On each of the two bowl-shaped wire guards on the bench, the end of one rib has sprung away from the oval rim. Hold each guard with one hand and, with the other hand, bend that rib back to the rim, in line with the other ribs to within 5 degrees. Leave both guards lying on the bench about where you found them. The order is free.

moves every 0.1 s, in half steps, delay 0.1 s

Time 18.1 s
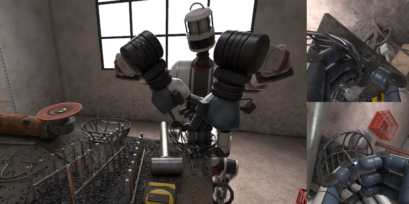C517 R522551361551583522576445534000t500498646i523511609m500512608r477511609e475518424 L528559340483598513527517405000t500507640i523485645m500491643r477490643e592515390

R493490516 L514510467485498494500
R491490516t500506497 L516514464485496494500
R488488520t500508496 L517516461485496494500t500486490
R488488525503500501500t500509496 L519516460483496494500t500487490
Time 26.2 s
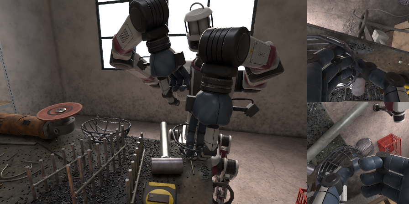C517 R515535370531594514554471579000t500500646i523511609m500512608r477511609e468506432 L525558334487599497493496400001t500503638i523476647m500484645r477484645e586513393

Lt500510499i500490500
Lt500508497i500489500r500493499
Lt500508497i500488501m500506501r500491500
Lt500508497i500487501m500506501r500490501
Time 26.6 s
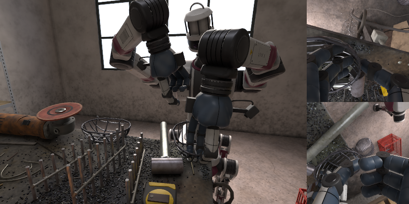C517 R515535370531594514554471579000t500500646i523511609m500512608r477511609e468506432 L525558334487599496493495400008t500512638i523468647m500486647r477477645e587513392

Lt500509497i500490500m500507500r500489501
Lt500510499i500499500m500509498r500492500
hold
Lt500494505i500506500m500497499
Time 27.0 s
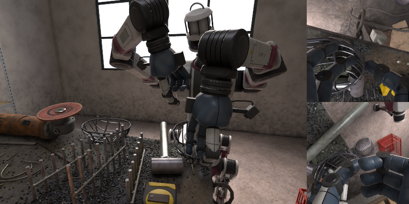C517 R515535370531594514554471579000t500500646i523511609m500512608r477511609e468506432 L525559333487599495492494400013t500521636i523459647m500490648r477467645e588513392

Lt500493503i500505499m500494499
Lt500494502
Li500501500m500493499
Lm500494500
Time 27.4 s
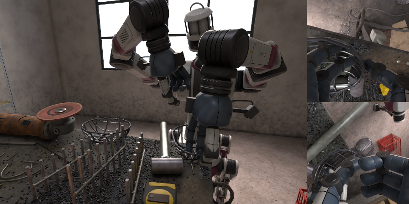C517 R515535370531594514554471579000t500500646i523511609m500512608r477511609e468506432 L525558333487599494492493401011t500517639i523465647m500488646r477465645e588513392

Lm500495501
L500504500t500501501m500501501
Lm500504501
Lm500505500
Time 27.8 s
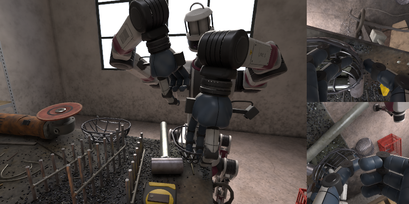C517 R515535370531594514554471579000t500500646i523511609m500512608r477511609e468506432 L525559333487599494492493401015t500517639i523465647m500484646r477465645e588513392

Lm500504500
Lm500507499
Lm500508499
R497500499498496501500 Lt500507505i500509500m500489500r500507502
